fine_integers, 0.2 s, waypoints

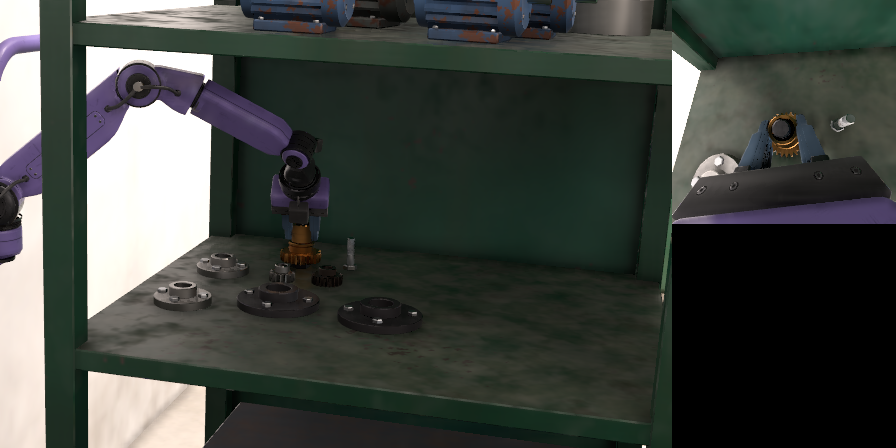R 549 264 1048, -11 63 -77, 98 17 0, 35. Camera 1018 -1588 1514, -21 95 -23, 97 23 5
54942,26380,104770,-16345,-19506,-5935,3468

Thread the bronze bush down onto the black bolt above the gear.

54936,26388,104470,-16350,-19505,-5939,6170
